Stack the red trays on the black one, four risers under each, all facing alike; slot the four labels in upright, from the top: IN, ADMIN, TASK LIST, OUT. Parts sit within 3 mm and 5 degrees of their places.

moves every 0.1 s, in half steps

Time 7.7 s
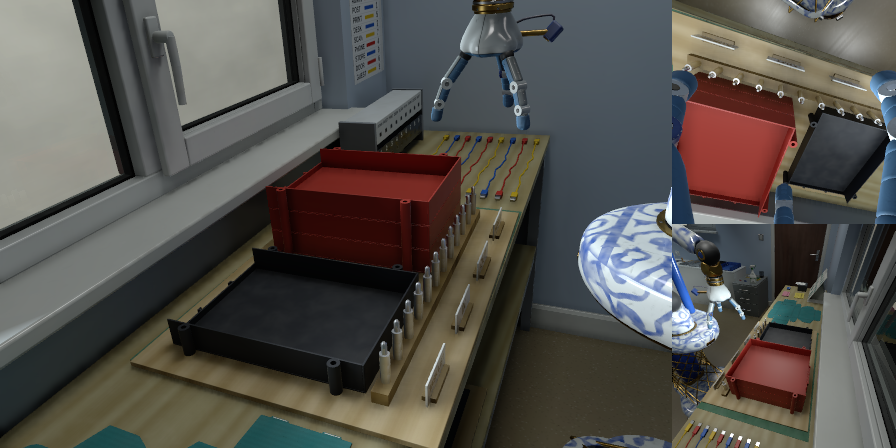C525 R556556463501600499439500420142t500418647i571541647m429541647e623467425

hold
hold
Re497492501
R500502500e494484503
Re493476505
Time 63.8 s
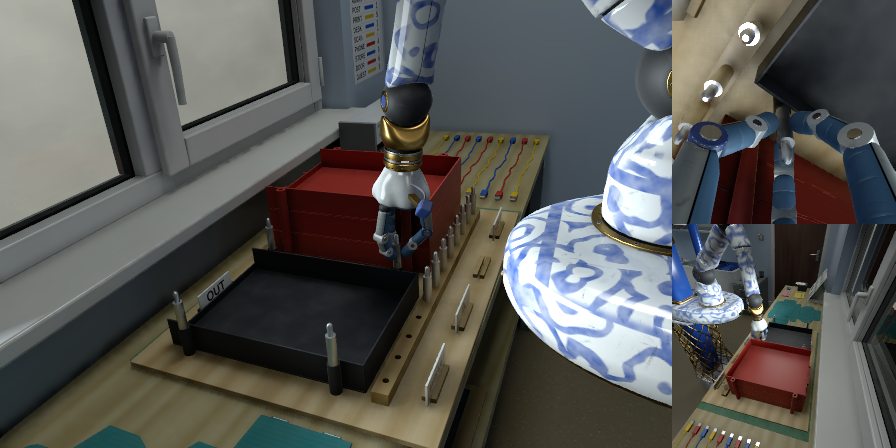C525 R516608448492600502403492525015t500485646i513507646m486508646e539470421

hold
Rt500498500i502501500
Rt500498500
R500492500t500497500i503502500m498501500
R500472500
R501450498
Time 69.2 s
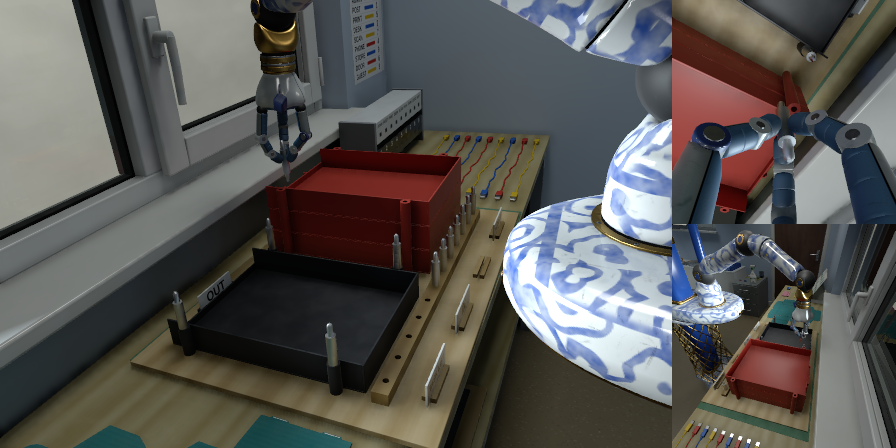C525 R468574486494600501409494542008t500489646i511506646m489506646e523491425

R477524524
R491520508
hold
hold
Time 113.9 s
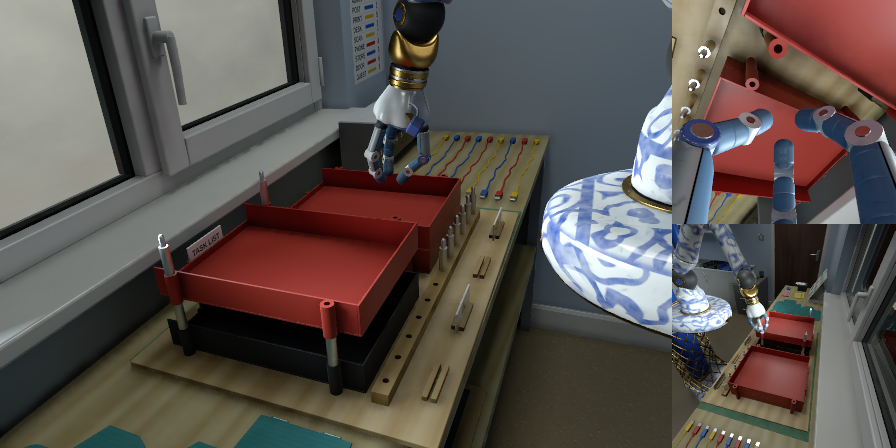C525 R518580461481598508411479540023t500481647i517509646m483509647e565456417

R577574477501500503500e516504557
R560564483e516508569
R546552487502500501500e520510578
R539546488e534516598
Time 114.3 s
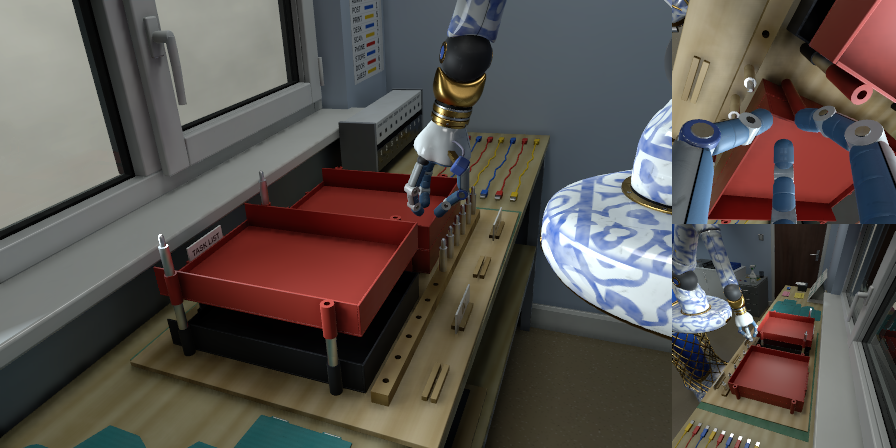C525 R532594457479597509411477540023t500481647i517509646m483509647e569458431

R535544490e550528615
R522544494e543540611
R511538497499500502500e526540584
R501522498
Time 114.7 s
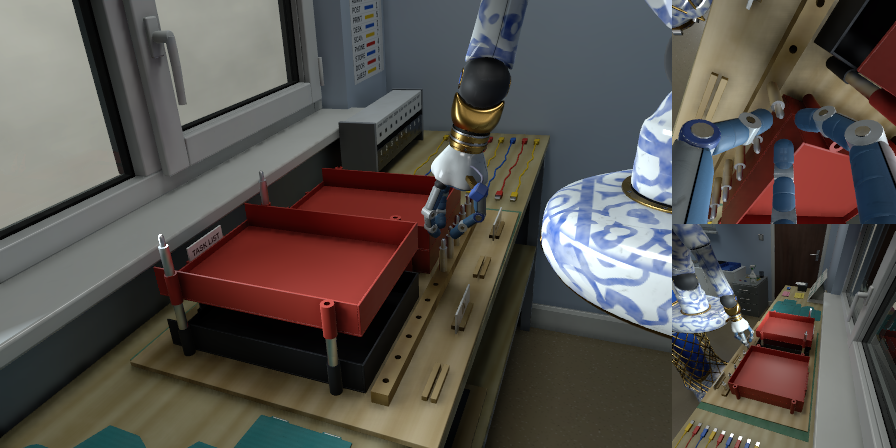C525 R537603455479597509411477540023t500481647i517509646m483509647e577465453

hold
hold
hold
R500520500
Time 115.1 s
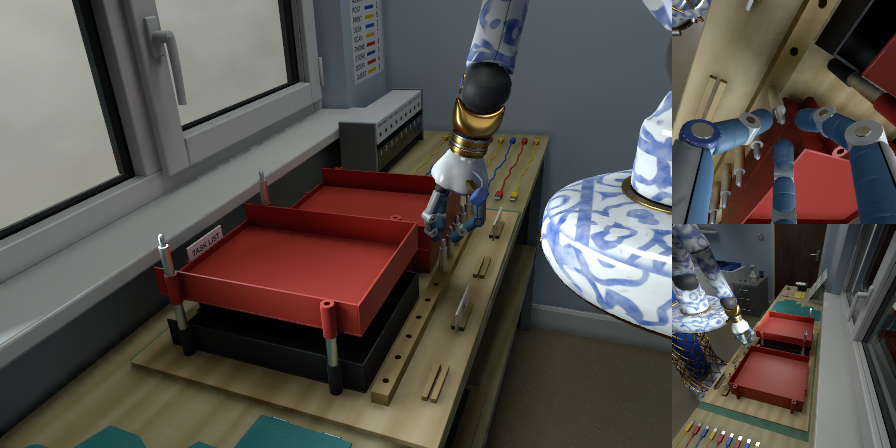C525 R537604455478597509411477540023t500481647i517509646m483509647e577466454

R498542499
R498548499
R499540497
R501522498
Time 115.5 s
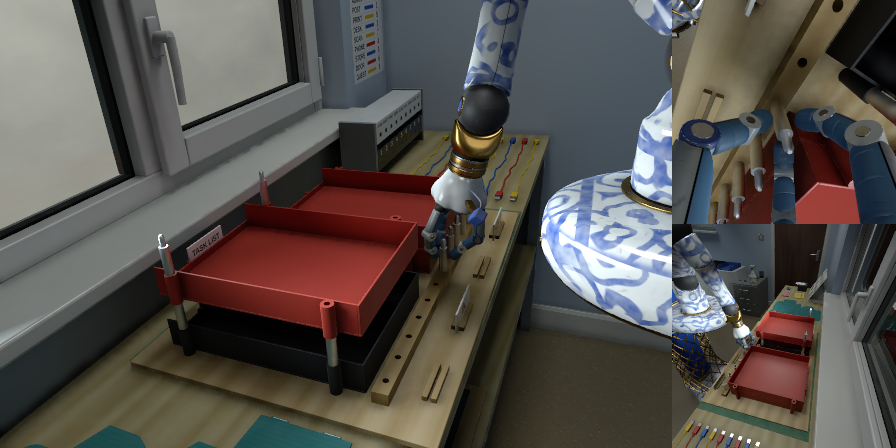C525 R537613455478597509411477540023t500481647i517509646m483509647e575476464

hold
R500500500
Rt500503500i498499500m503498500
Rt500505500i496498500m505497500
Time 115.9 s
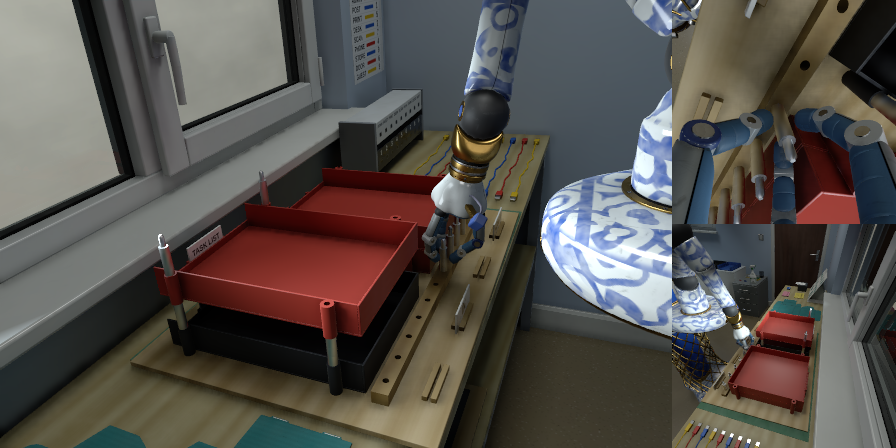C525 R537614455478597509411477540020t500482647i516509646m484509647e575477465

Rt500505500
Rt500505500i496498500m505497500
Rt500505500i496498500m505497500
Rt500503500i496498500m503498500
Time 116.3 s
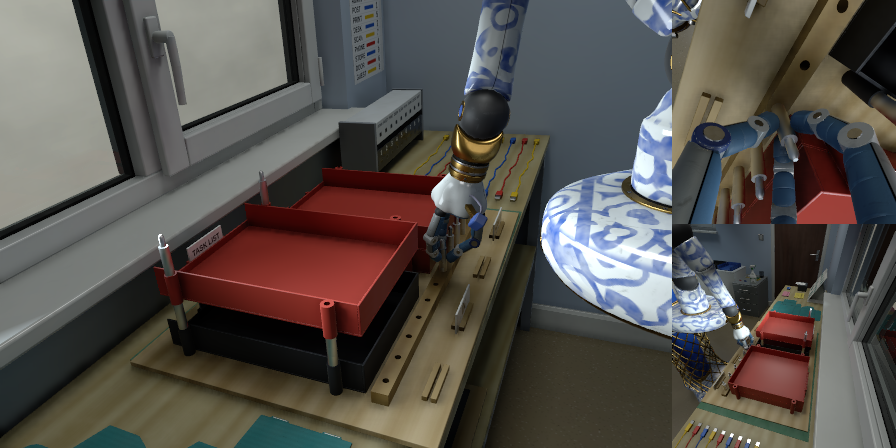C525 R537614455478597509411477540012t500487647i513507647m488506648e575477465

Rt500504498i495497498m506497497
Rt500509494i488493492m513493491
Rt500514491i482490487m520489486
Rt500515492i481490488
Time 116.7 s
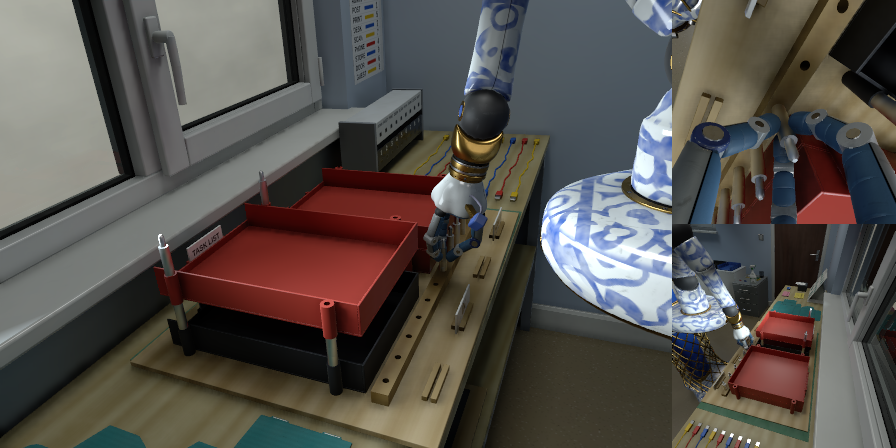C525 R537614455478597509411477540008t500488646i512506646m490506646e575477465

R500496500i482490489
R500476500t500514493
R500454500
R498430495
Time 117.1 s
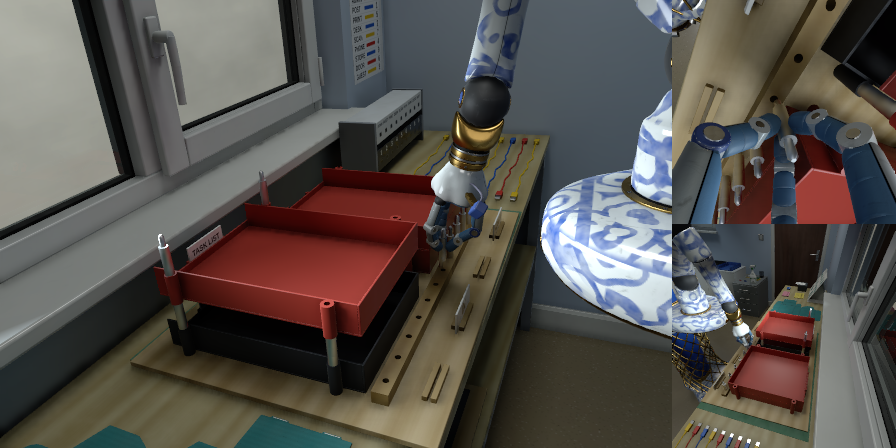C525 R537607455478597509411477540008t500488646i512506646m490506646e576472460

R497416489
R493428484e493430379
R491452483
R490464485
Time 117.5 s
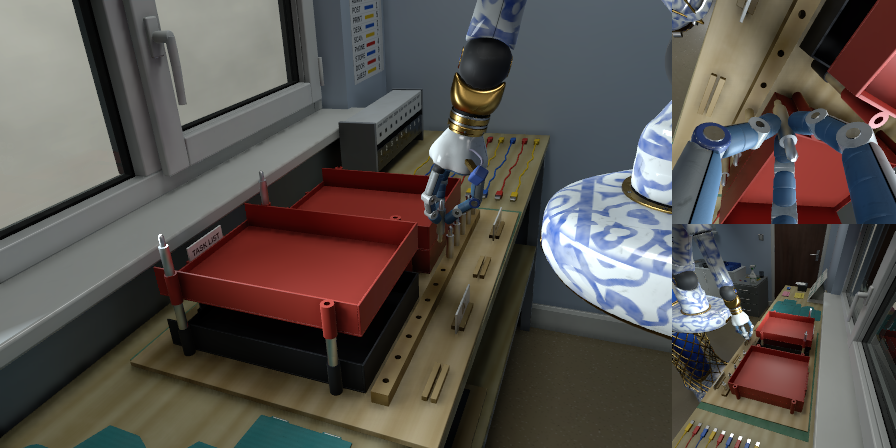C525 R536594452478597509411477540008t500488646i512506646m490506646e575457436

R489466482
R490466481t500511494i484493491m515490490
R488458477t500509496i487495493m512492493
R479440463498500499500e530478418
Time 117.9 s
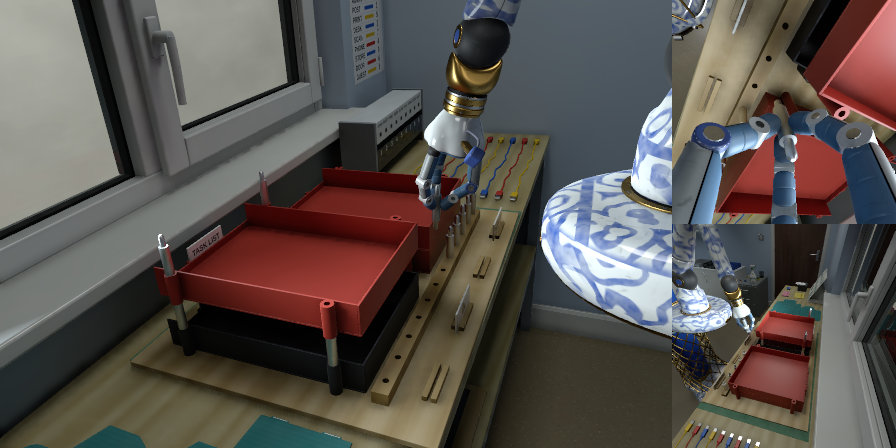C525 R533585447478597509411477540009t500488646i512506646m490506647e573453417

R470430447499500497500t500511494i484493491m515490490e550476427
R461438434t500513492i482492489m517489488
R450454426499502497500t500514492m518489487
R440474420i482491489m518489488
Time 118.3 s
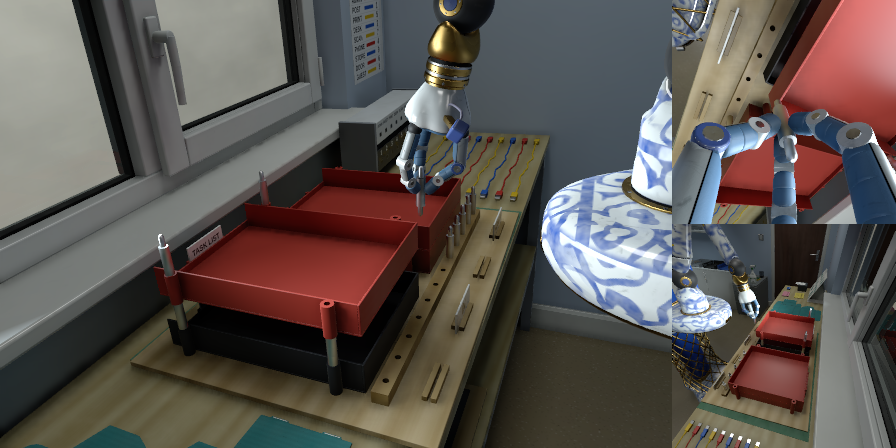C525 R525574435480598508411478541008t500488646i512506646m490506646e582449404

R436488418499500497500
R434496417
R434500414
R434500414498500499500
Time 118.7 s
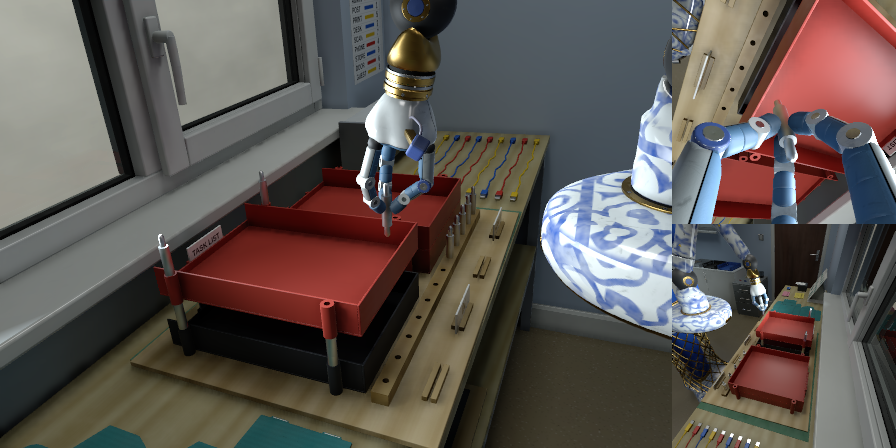C525 R510572415482598509411480541008t500488646i512506646m490506646e576452393

R434500417
R434500417
R435500420e468530447
R439504422498500499500e467534449
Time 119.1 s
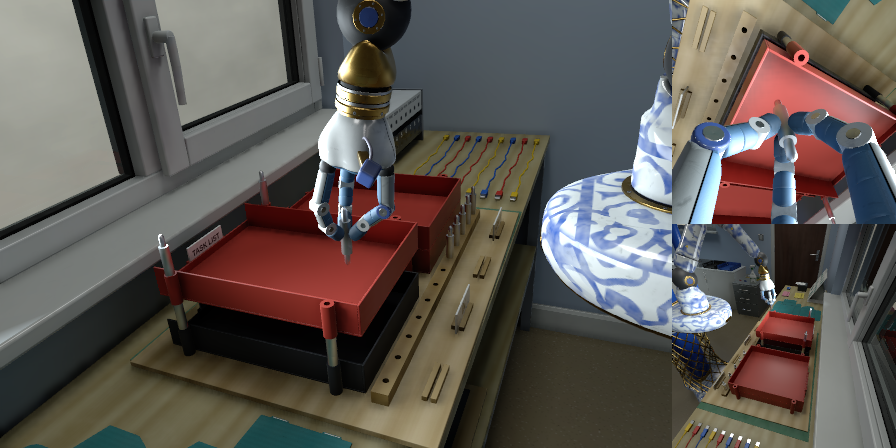C525 R496573397483598508411481541008t500488646i512506646m490506646e569458382

R450514435e467534461
R471528463e472526477
R487530486e479518488
hold
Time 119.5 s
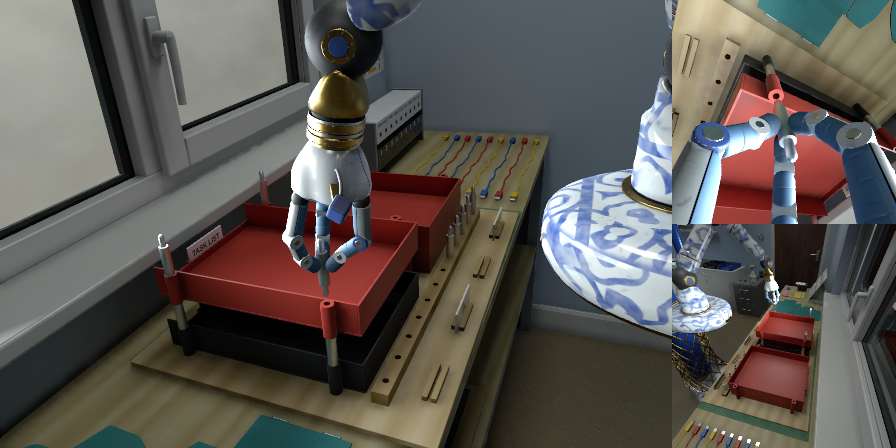C525 R490578389484598508411482541008t500488646i512506646m490506646e563464375

R499504502
Ri481492489m517488488
hold
hold
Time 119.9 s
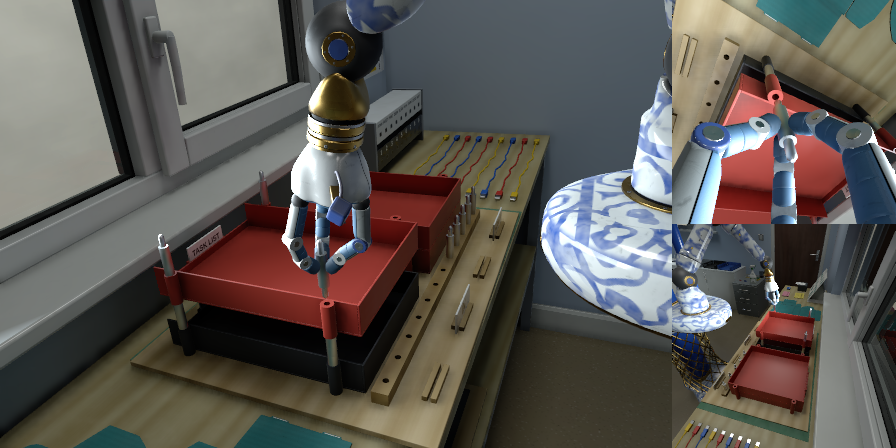C525 R490578390483598508411482541008t500488646i511506646m490506646e562464376

R502502501497498501500
R502506501
R502506501498500499500
R500506500
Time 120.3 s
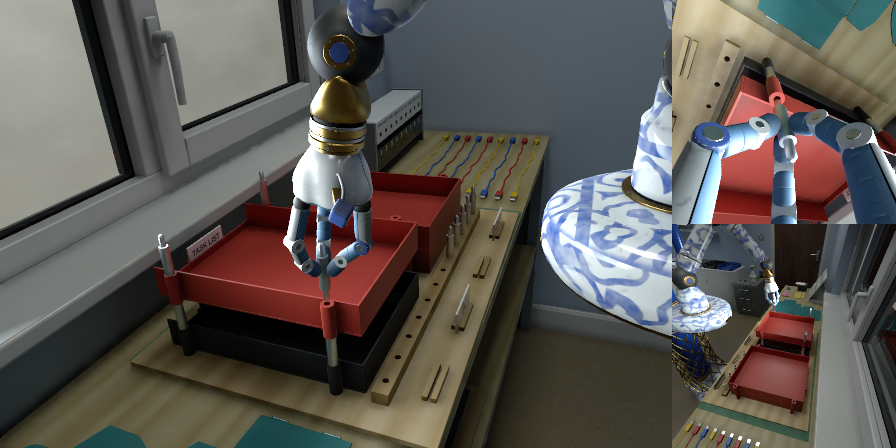C525 R490579390483598506411482541008t500488646i511506646m490505646e562464376

R500508500
R499508502
R499508502
R500508500
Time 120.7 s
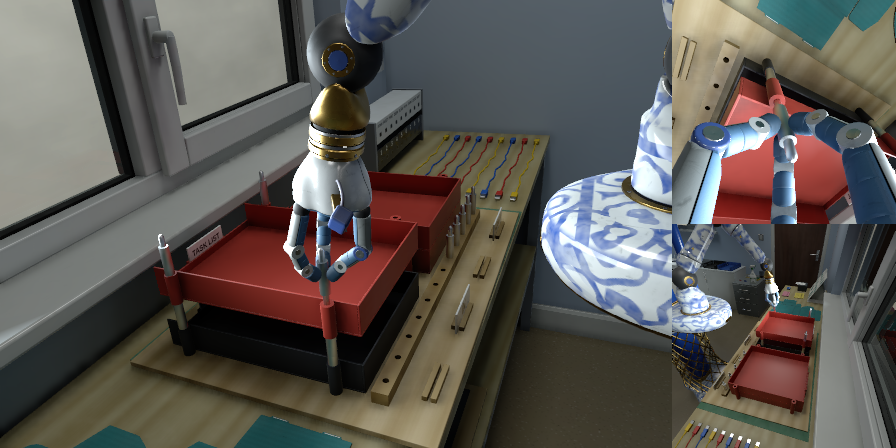C525 R490581390484598506411482541008t500488646i511506646m490505646e560465376

R502510501
R502510501
R500510500
R500508500
